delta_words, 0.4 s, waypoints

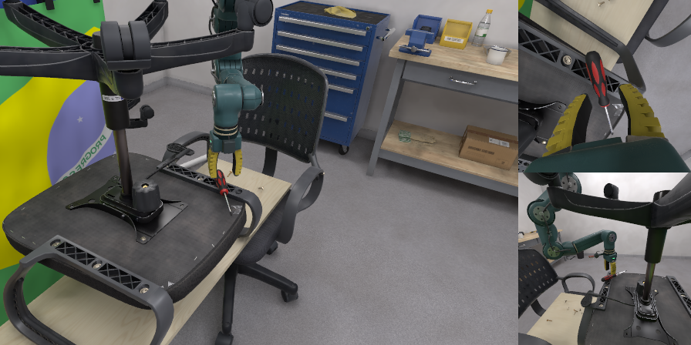R -56 609 912, 1 100 1, 95 -1 31, 49. Base. Camera 1425, 4 55 84, 100 -7 0

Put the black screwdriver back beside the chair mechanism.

R left 8 down 1 near 1 cw 2 close 1 B500500500
